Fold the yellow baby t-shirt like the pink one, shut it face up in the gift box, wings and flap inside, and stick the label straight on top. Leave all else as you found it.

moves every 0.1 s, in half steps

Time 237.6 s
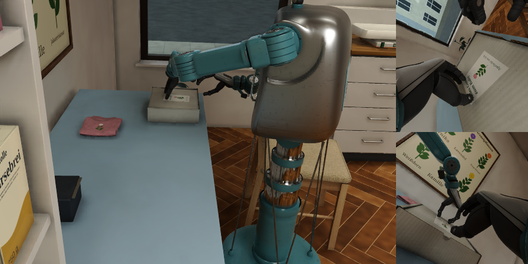C526 R507648662417556496444417505042t515519624i521575625m504575625e602609712 L468657661468595504500505400040t515481624i521426625m504426625e493596566

L500506500
Lt500499500
hold
L496506500500498500500
L494506500t501499501
L492506498502496500500
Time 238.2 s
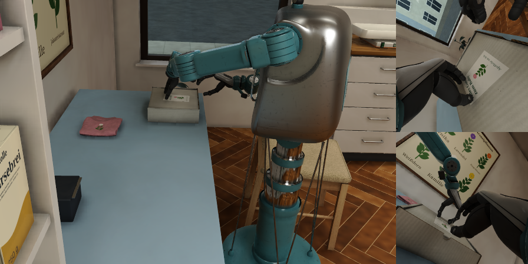C526 R507648662417556496444417505042t515519624i521575625m504575625e602609712 L468657661468595504501504400040t515481624i521426625m504426625e493596566

L492506498t501499501
L492506496500496500500
L492506496500496500500
L492508498500496500500
L492508498
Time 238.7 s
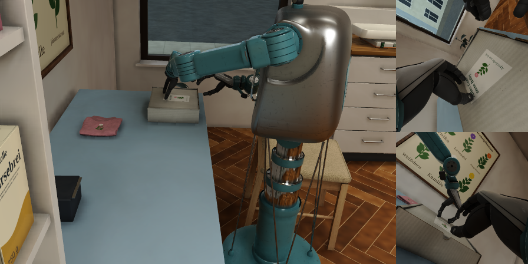C526 R507648662417556496444417505042t515519624i521575625m504575625e602609712 L467657661468595503505505400039t516480625i521426625m504426625e494596566

L492508498500498500500
hold
Lt499501499
hold
hold
